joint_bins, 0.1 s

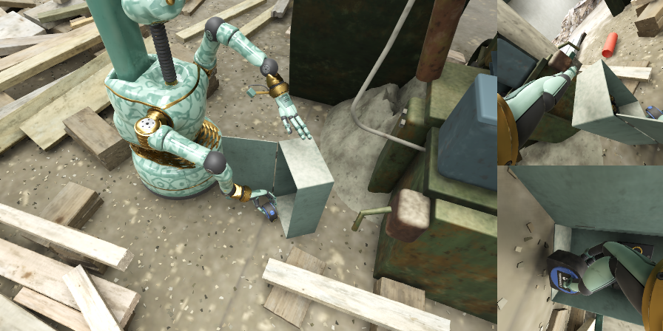R joints 85 2 12 89 -17 61 -68, 462 -101 71, 67 -26 -70, 47 88 12, 25, tips 18 17 105, 20 56 105, 4 55 105. L joints 159 -13 13 88 34 -27 -35, 469 6 424, 12 -7 -99, -86 49 -14, 25, tips 46 -87 62, 22 -121 81, 4 -129 86. Torso joints 5. Camera 618 -674 1131, -24 56 -80, 93 38 -1

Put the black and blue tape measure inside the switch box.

124 123 130 110 131 115 130 34 128 129 128 128 128 128 128 130 129 128 128 128 128 128 128 128 79 128 128 128 128 128 128 128 128 128 128
